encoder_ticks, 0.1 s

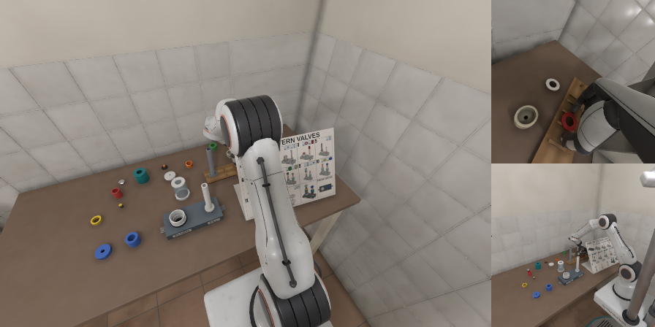R joints 2 36 94 -64 68 97, 662 -152 30, 0 0 -100, 0 -100 0, 35, tips 22 28 176, 22 106 178, 9 62 105, -14 57 94, -31 56 85. Torso joints 519. Base. Camera 16 124 737, 64 -28 -71, -40 -92 0
2071,2454,3118,1324,2822,3150,35,22,28,176,22,106,178,9,62,105,-14,57,94,-31,56,85,519,0,0,2048

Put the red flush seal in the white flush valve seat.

2071,2453,3119,1326,2821,3149,28,22,33,176,22,101,178,9,62,105,-14,57,94,-30,55,84,519,0,0,2048
